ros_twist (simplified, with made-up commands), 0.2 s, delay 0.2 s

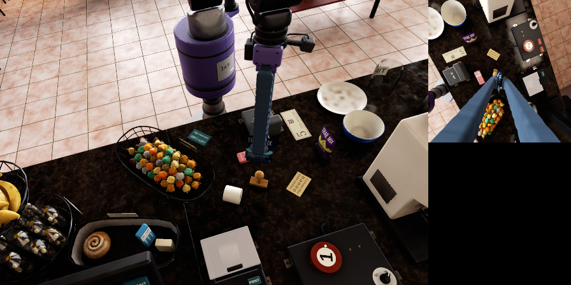R 672 -419 1192, 4 -9 -99, 49 -86 10, 13. Camera 957 -818 1847, -46 38 -80, 72 69 -9

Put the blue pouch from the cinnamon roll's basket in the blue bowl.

twist: {linear: {x: 0.079, y: 0.228, z: -0.004}, angular: {x: 0.00, y: 0.00, z: 0.00}}
gripper: {position: 0.009}
